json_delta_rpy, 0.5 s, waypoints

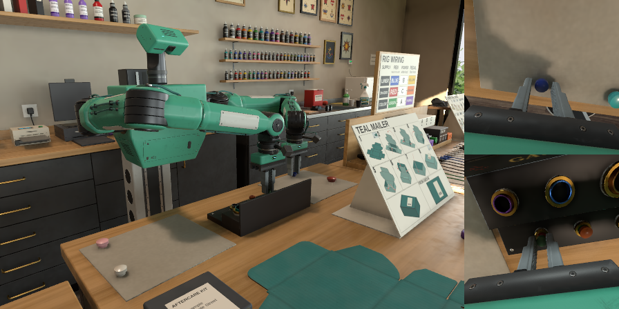R 520 130 908, -1 0 -100, 2 -100 0, 16. L 400 398 883, 0 0 -100, 2 -100 0, 32. Base. Camera 1181 -541 1250, -76 61 -24, 63 78 -2

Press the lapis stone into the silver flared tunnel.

{"right": {"position": {"x": 0.0, "y": 0.0, "z": -12.0}, "rotation": {"roll": 0.2, "pitch": -0.3, "yaw": 0.1}, "grip": 0.00}, "left": {"position": {"x": -0.1, "y": 0.3, "z": -0.7}, "rotation": {"roll": -0.2, "pitch": 0.2, "yaw": 0.0}}, "base": {"forward": -0.3, "left": 0.2, "turn_left": 0.0}}
